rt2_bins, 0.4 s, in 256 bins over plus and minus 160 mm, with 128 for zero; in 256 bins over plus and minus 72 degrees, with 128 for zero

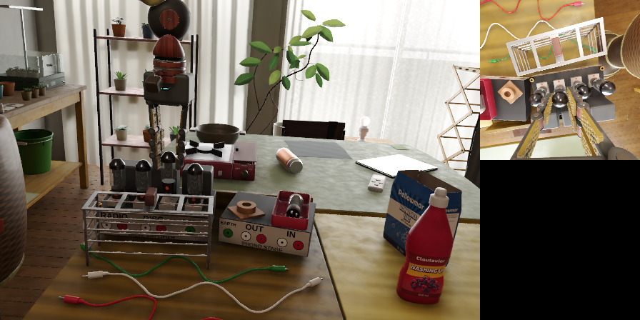R 451 233 173, 0 0 -100, -98 -20 0, 31. Base. Camera 863 -489 445, -31 90 -31, 94 35 6

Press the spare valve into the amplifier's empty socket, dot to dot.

0 129 128 120 128 128 128 252 128 128 128
